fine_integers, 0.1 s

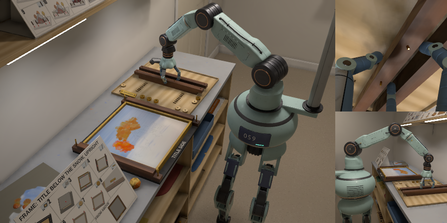R -227 -580 45, 0 0 -100, -100 6 0, 78, tips 0 -25 147, 50 29 147, -50 29 147. Base. Camera 1407 156 1110, -74 -33 -59, -42 91 1
-22681,-58026,4541,21580,-22822,44,7777,0,-2461,14711,5003,2917,14711,-5015,2941,14709,0,0,0

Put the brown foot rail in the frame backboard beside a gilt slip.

-22683,-58028,4558,21579,-22823,43,5850,0,-1361,14711,4153,2367,14711,-4115,2391,14709,12,-1,0
